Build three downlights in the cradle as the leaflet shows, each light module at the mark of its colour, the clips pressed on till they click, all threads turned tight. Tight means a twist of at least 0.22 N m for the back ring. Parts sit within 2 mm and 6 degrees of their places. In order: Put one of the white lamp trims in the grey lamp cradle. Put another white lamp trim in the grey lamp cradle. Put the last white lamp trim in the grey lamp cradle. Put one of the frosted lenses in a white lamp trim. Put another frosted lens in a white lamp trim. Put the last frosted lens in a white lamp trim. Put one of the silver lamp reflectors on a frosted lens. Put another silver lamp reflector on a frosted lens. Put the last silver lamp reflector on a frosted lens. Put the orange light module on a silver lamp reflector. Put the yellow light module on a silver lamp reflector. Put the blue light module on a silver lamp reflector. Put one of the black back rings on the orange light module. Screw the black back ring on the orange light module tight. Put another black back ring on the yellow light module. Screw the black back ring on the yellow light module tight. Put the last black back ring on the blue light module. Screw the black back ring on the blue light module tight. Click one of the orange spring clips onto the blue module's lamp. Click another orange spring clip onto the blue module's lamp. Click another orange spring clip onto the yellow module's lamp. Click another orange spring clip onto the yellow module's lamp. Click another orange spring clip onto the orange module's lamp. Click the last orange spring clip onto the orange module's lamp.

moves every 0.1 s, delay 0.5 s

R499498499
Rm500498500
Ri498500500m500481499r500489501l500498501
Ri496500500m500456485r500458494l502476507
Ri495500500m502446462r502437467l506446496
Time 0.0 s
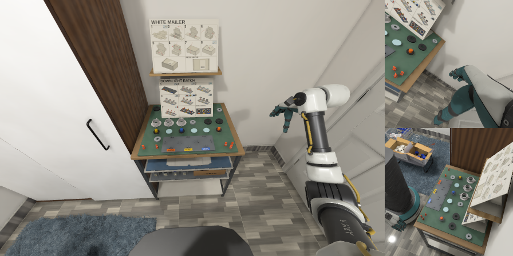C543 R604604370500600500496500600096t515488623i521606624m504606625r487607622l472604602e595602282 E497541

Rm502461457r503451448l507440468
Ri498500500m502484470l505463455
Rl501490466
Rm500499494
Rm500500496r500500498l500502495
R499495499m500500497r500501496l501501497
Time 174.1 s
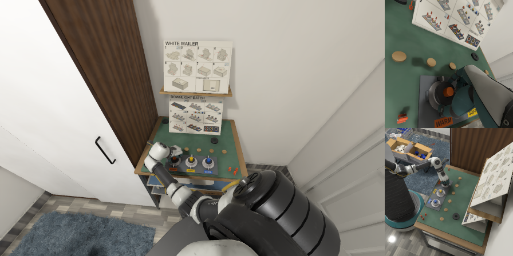C542 R471678373500600500559500581037t515510624i515581625m507543574r490540566l479539559e502633286 E457542

R500498499500501500500m500500497r500500497l501501497
R500498499500510499500t502528495i503473494m500500497r500500497l501501497
R500498499500519500500m500500497r500500497
R499498499500524500500m500500497r500500497l500500498
R500498499500526500500
R500498498500526499500t504528495m500500497r500501497l500500498
R500498498500526500500
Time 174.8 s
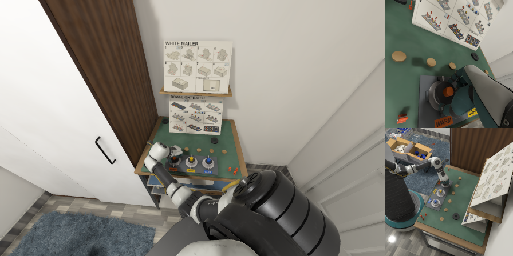C542 R471678373500600500563500578034t515512624i516579625m507543570r490540562l479540555e501632287 E457542

R500499498500525500500
R500499498500526500500t506528495i501473494m500501498r499501499l500501499
R501499498500526500500
R501499498500525500500
R501498498500519500500t508528495m500501499r500501499l500501499
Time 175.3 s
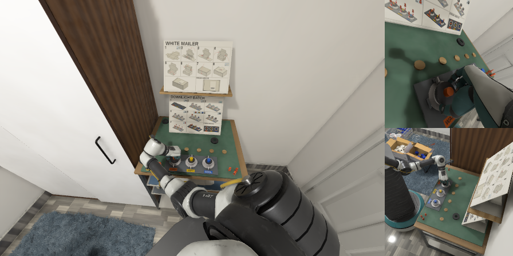C542 R471678373500600500589500545034t513512624i517580625m507544565r491541558l479540552e494626295 E457542

R500498498500514500500
R500498498500497500500
Rt511528495r500501499
hold
hold
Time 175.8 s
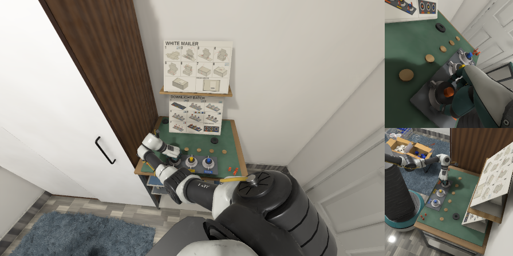C542 R471678372500600500600500506035t511512624i517579625m507545563r490542557l478541551e488617303 E457542

hold
Rt505520497i500481497
Rt502506500i500494500
R500498499t500499500i500501500
Rt501497500i501503500
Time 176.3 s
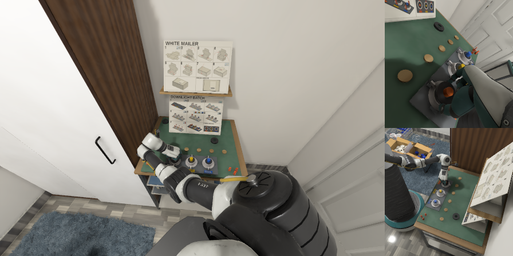C542 R471678372500600500600500510035t514512624i516579625m507545563r490543555l478542551e488618303 E457542

Rt501495500i500505500m500500501r500500501
Rt502489500i500512500m500499505r500499502l500499501
Rt501492500i499509500m500499506r500498506l500498505
Rt501496500m500500506r500499504l500499504
Ri499500500m500500506r500499506l501499506
Rt500501500m499499505r500499505
R500496499l501499503
R500488499r500500502l500500502
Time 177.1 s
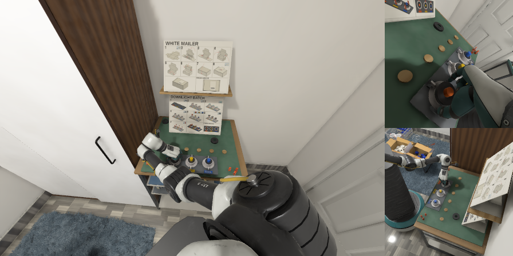C542 R471678373500600500600500509052t515501624i516592626m507544567r490541558l478540553e488618303 E457542

R502479499m500500501l500500501
R506475502500496500500
R512477506500491500500
R520484512500485500500
R527491516500481500500
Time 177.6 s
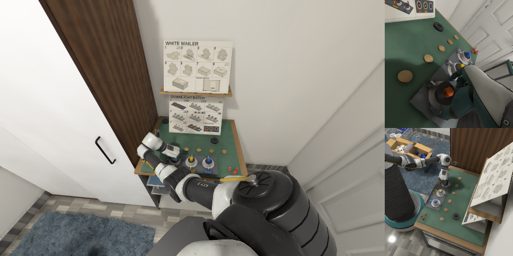C542 R471677373500600500600500509051t515502624i515592626m506543574r490540565l479539559e488618303 E457542

R531495519500479499500
R531497519501478500500
R530498519501479500500
R531498519501479500500
R531497519500479500500
